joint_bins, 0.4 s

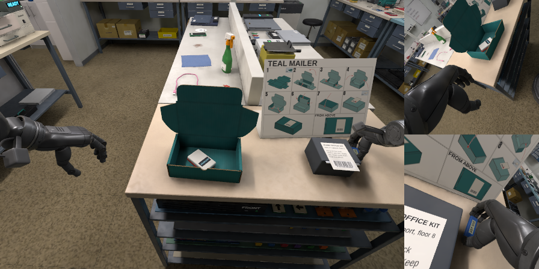R joints 78 58 -94 56 80 -38 21, 595 -531 14, 0 0 -100, 97 -26 0, 59, tips 15 10 124, 21 84 125, 4 84 125, -13 78 121, -28 79 109. L joints 44 84 -38 122 92 -60 -5, 386 311 153, 0 0 -100, -77 64 0, 48, tips 15 -15 124, 21 -78 125, 4 -78 125, -12 -79 122, -27 -81 109. Torso joints 336. Base. Head 3 42. Camera 81 4 553, 73 4 -68, 5 -100 0

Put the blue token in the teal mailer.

138 133 126 136 127 120 130 117 128 128 128 128 128 128 128 128 128 128 128 128 128 128 128 128 128 128 128 129 128 128 126 128 128 128 128 128 128 128 128 128 128 128 128 128 128 128 127 128 128 128 128 128
